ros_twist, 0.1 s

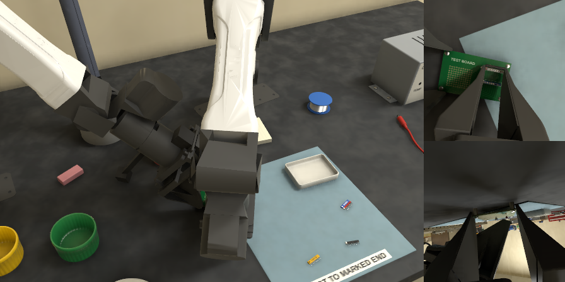R 269 80 15, 48 60 -64, -78 62 0, 49. L 302 133 28, -34 29 -90, 61 79 3, 22. Camera 695 -144 564, -64 38 -66, 51 86 0

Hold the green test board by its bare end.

right_twist: {linear: {x: 0.000, y: 0.000, z: 0.000}, angular: {x: 0.00, y: 0.00, z: 0.00}}
right_gripper: {position: 0.046}
left_twist: {linear: {x: 0.005, y: -0.002, z: 0.002}, angular: {x: -0.03, y: -0.01, z: -0.02}}
left_gripper: {position: 0.019}
